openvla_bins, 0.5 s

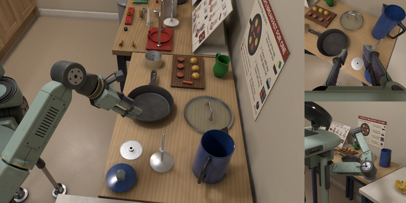R -69 17 834, 58 35 73, 37 69 -62, 44. Base. Camera 868, 1 -66 -75

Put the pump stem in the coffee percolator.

170 164 105 133 180 166 94 128 128 128
